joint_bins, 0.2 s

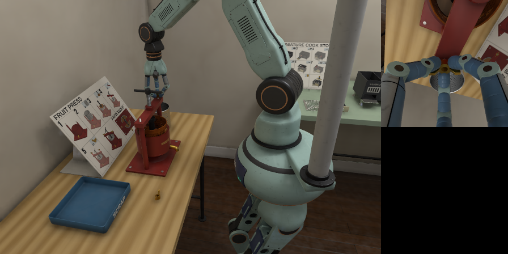R joints 34 23 102 3 52 -12, 408 -273 1054, 0 0 -100, 92 -40 0, 13, tips 0 -14 145, 13 7 146, -14 7 146. Torso joints 322. Base. Camera 291 763 1506, -2 -86 -51, -100 3 -2

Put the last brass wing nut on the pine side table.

128 126 127 128 131 105 1 128 128 128 128 128 128 128 128 128 128 128 128 128
